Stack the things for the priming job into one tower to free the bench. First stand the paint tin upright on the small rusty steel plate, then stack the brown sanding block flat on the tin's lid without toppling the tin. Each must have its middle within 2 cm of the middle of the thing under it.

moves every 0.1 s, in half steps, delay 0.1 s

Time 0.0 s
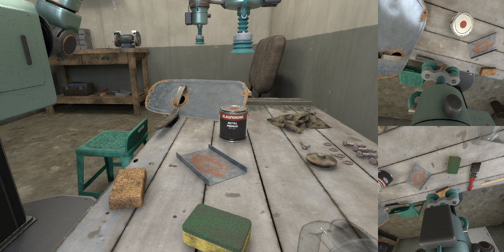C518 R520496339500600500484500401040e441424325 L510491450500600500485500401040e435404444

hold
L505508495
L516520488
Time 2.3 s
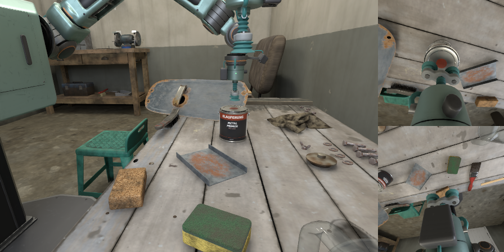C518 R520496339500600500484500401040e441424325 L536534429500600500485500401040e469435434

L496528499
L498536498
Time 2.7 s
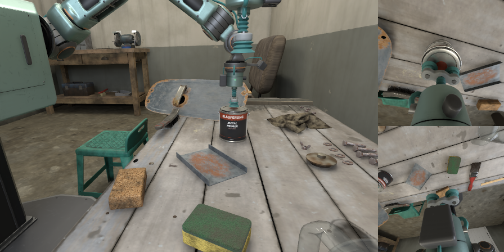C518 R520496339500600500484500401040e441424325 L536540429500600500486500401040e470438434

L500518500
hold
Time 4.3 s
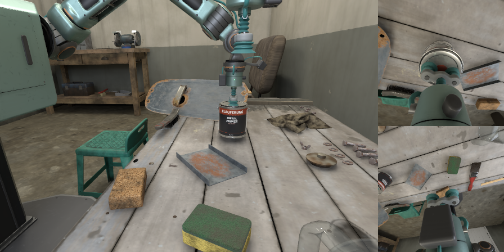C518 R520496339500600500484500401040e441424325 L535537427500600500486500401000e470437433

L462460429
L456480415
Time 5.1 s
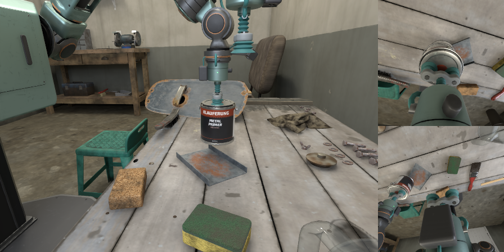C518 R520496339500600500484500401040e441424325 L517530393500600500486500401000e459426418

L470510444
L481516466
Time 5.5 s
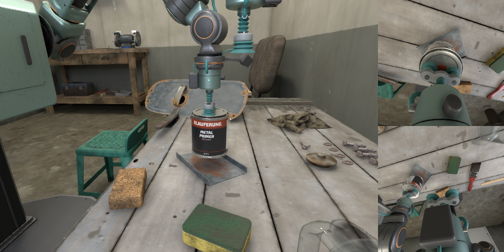C518 R520496339500600500484500401040e441424325 L511533383499600500486500401000e457427412

L498504498
hold
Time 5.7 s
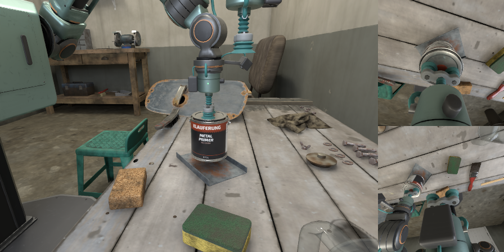C518 R520496339500600500484500401040e441424325 L511535382499600500486500401000e458428412

hold
hold
L500508498
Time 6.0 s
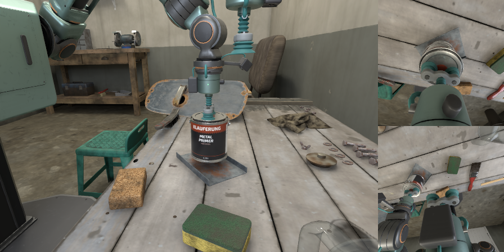C518 R520496339500600500484500401040e441424325 L511535382499600500486500401000e458428412

L502522498
L502528500
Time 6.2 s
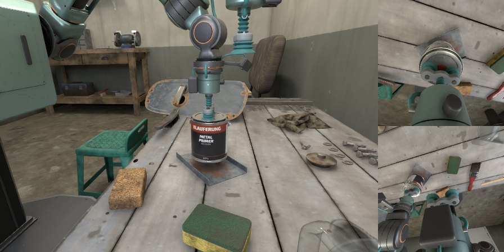C518 R520496339500600500484500401040e441424325 L511536382500600500486500401000e459429411

L500526500500502498500
L498520500
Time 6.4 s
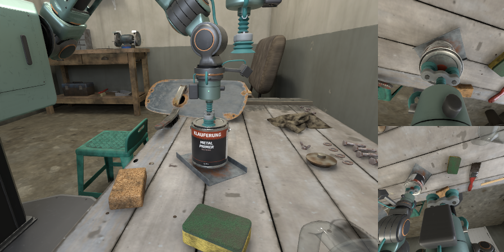C518 R520496339500600500484500401040e441424325 L511540382499600500486500401000e460431411

L500512500
L500508500
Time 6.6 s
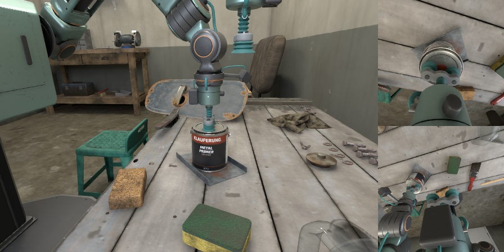C518 R520496339500600500484500401040e441424325 L511542382500600500485500401000e461432410

hold
hold
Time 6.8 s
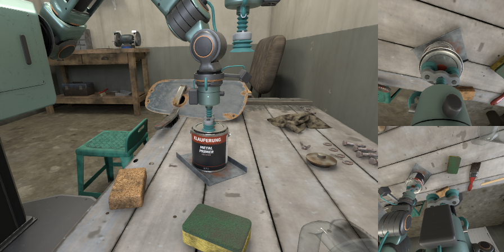C518 R520496339500600500484500401040e441424325 L511542382500600500485500401000e461432410

hold
L500512500500500500530
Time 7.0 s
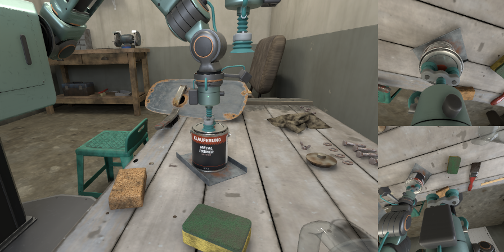C518 R520496339500600500484500401040e441424325 L511542382500600500485500401000e461432410

hold
hold
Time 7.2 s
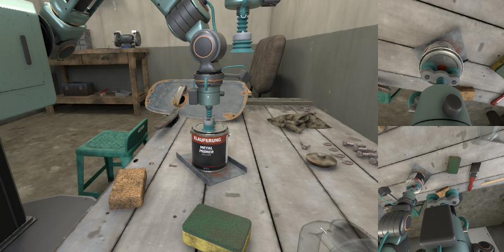C518 R519496339500600500484500401040e441424325 L511542382500600500485500401000e461432410

hold
hold
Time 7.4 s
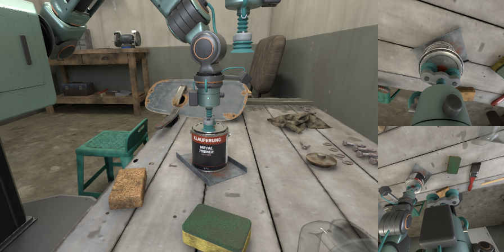C518 R520496339500600500484500401040e441424325 L511543382500600500485500401040e461433410

hold
hold
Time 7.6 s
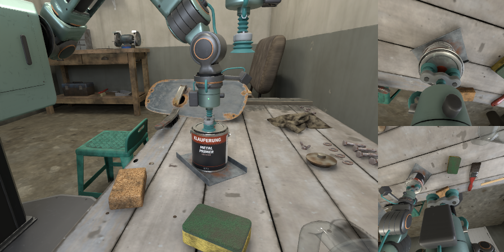C518 R520496339500600500484500401040e441424325 L511543382500600500485500401040e461433410

hold
R484512504500498500500 L498488502
R469526508500496500500 L499470504
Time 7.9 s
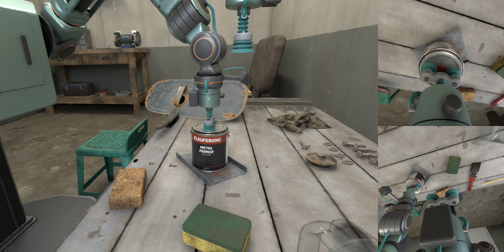C518 R520496339500600500485500401040e441424325 L511543382500600500485500401040e461433410

R451540513500494500500 L497450510
R438550517500492500500 L496432517
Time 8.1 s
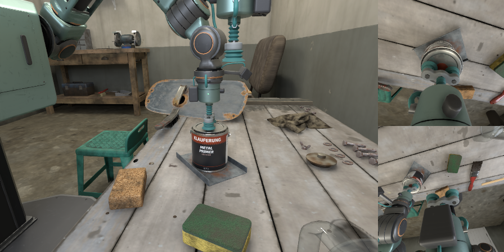C518 R516500340500600500486500401040e440422325 L511539382500600500485500401040e460431411

R428558518500490500500 L494422533
R424562519500490500500 L497418549
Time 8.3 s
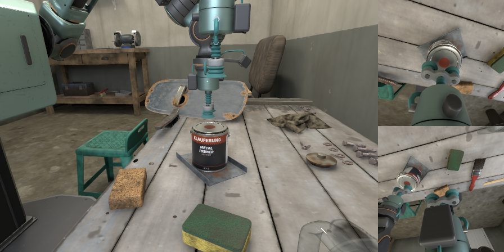C518 R509506342500600500490500401040e438420324 L511531384500600500485500401040e457427413

R422564521500490500500 L495426565
R422564521500492500500 L495436577
